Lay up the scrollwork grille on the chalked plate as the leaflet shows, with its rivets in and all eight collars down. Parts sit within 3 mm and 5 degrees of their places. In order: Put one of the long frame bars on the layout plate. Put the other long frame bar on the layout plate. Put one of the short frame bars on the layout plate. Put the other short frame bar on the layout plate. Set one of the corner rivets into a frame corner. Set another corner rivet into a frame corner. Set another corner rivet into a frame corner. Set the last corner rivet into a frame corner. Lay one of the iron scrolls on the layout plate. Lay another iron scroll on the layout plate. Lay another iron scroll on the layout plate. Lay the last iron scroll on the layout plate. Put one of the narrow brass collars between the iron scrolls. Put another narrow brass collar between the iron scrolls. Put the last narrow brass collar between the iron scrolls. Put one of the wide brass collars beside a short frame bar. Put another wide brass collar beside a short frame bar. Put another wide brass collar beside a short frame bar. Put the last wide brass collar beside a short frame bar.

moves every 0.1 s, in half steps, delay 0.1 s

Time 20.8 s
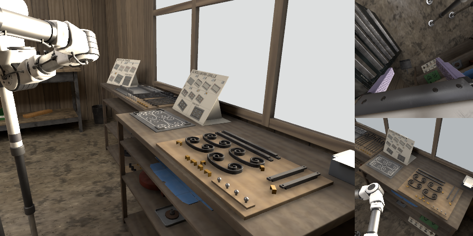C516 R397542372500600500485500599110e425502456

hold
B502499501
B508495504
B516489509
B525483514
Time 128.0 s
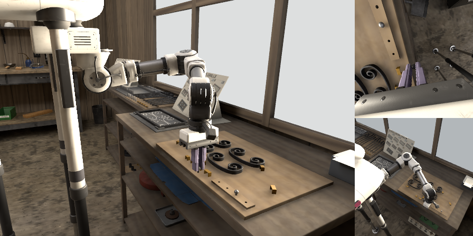C516 R515591429501600500412501452012e509517518

R485492584
R481494600
R481498607
R480500609
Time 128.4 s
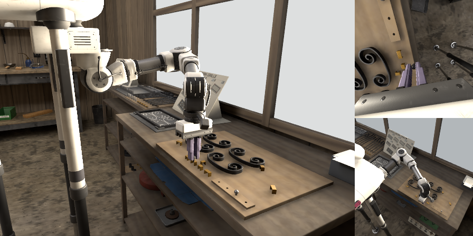C516 R512589445502600500412502452012e502514534

R480500609501500502500
R480500609
R482500608
R482500608
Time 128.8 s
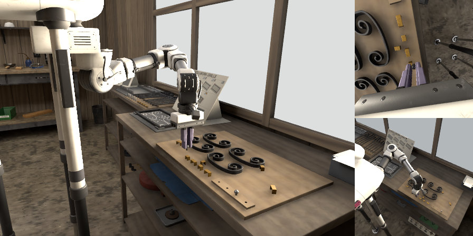C516 R508589468501600500412501452012e488512555

R482498608500500500500
R482500608e392502574
R483500610e387506565
R482500608
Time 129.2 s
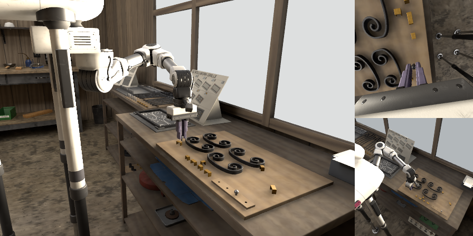C516 R504589491501600500412501452012e466512572

R480500609
R480500609
R483500610
R483500610
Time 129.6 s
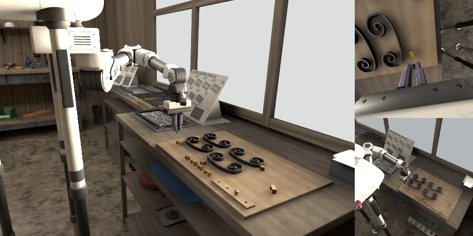C516 R500589514501600500412501452012e441512582

R482500608
R482500608
R483500610
R483500610
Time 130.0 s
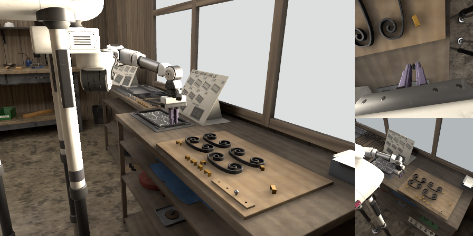C516 R496589537500600500412500452012e419513584

R483500610
R483500610
R483500610
R481500611
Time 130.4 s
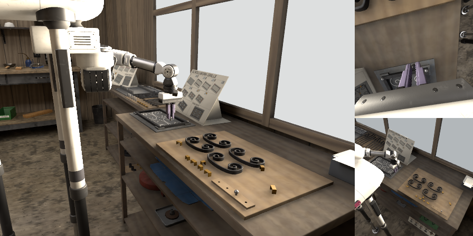C516 R492589561500600499412500452012e405514583

R481502611
R480502609
R482500608
R483500610
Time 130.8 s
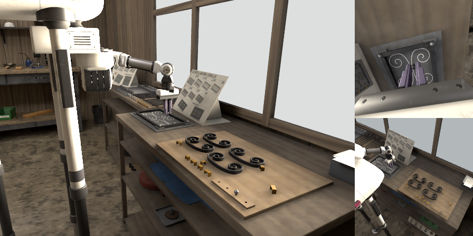C516 R488589584500600499412500452012e398516581

R483500610
R481500611
R480500609503500501500
R480500609
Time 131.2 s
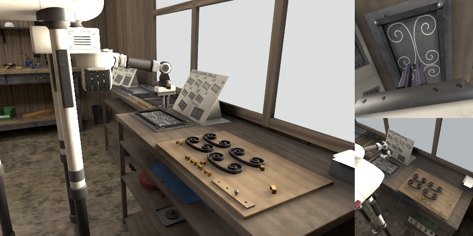C516 R484589607500600499412499452012e397518582

R483500610
R483500610
R483500610
R481502611
